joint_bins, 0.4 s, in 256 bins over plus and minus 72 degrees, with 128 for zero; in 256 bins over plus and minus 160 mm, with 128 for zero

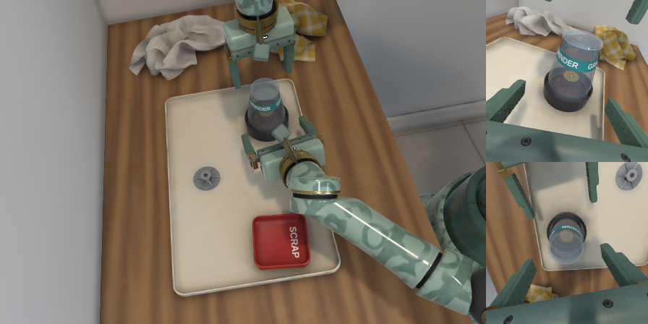R joints 94 18 -92 71 120 -104 154, 568 -101 167, -1 0 -100, 93 35 -1, 90. L joints 35 14 -40 79 -115 47 -68, 546 -37 68, 35 -86 -37, -93 -38 0, 110. Torso joints 321. Base. Camera 507 467 766, 12 -52 -84, -99 -7 -9

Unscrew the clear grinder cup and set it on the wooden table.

127 129 126 129 125 132 136 209 130 122 127 119 130 125 123 255 128 128 128 128
